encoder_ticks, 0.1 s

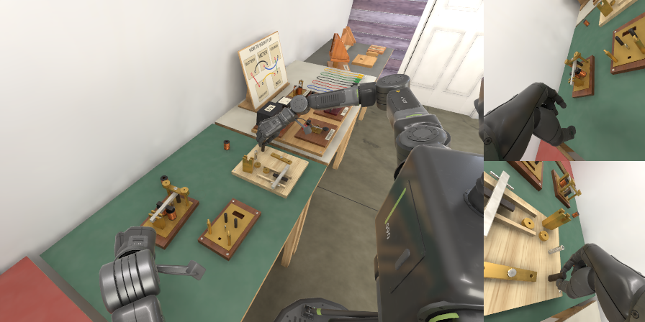R joints 68 89 -87 89 126 -31 -77, 447 -513 55, 31 -15 -94, 68 73 10, 2, tips 15 36 124, 16 60 125, 6 44 72, -10 41 64, -21 40 58. L joints 66 40 -56 95 70 -60 -21, 571 129 162, 33 2 -94, -45 88 -14, 25, tips 15 -19 124, 15 -74 125, 6 -44 75, -10 -40 66, -21 -39 60. Torso joints 319. Base. Camera 268 327 713, 23 -71 -66, -95 -32 0
2825,3058,1054,3064,3485,1695,1170,2,15,36,124,16,60,125,6,44,72,-10,41,64,-21,40,58,2804,2508,1408,3133,2842,1368,1807,25,15,-19,124,15,-74,125,6,-44,75,-10,-40,66,-21,-39,60,319,0,0,2048

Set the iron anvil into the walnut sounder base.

2827,3059,1055,3066,3482,1693,1173,0,17,51,119,18,46,120,6,44,69,-10,41,61,-20,39,55,2804,2508,1408,3133,2842,1368,1807,25,15,-19,124,15,-74,125,7,-43,74,-10,-40,66,-21,-39,60,319,0,0,2048
